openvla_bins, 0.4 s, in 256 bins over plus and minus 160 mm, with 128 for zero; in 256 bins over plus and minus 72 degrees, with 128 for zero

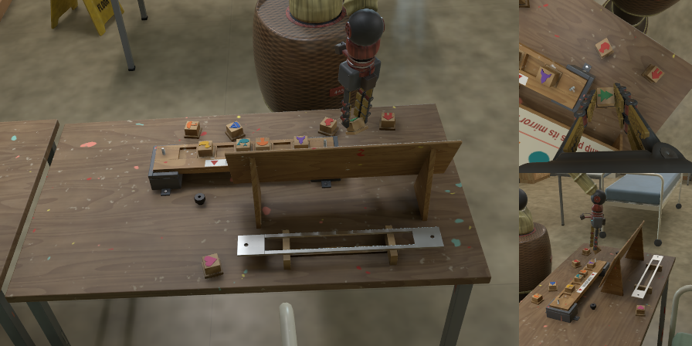R 242 -145 1610, 2 65 76, 85 -41 33, 35. Base. Camera 1160, -7 -71 -70

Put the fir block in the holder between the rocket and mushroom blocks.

80 126 115 131 175 173 47 128 128 128
